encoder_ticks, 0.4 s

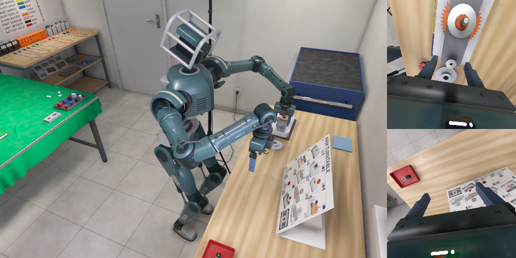R joints 90 44 -64 90 90 -116 46, 487 -251 317, 0 0 -100, 0 100 0, 110. L joints 77 63 -88 100 82 -82 -50, 448 335 98, -1 1 -100, 100 5 -1, 64. Torso joints 411. Base. Camera 669 -992 1037, -42 67 -61, 86 51 -3
3070,2550,1319,3075,3071,731,2572,110,2926,2769,1045,3191,2985,1110,1484,64,411,0,0,2048

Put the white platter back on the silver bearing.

3068,2551,1319,3076,3071,732,2572,110,2907,2640,1040,3212,2949,1107,1635,64,412,0,0,2048
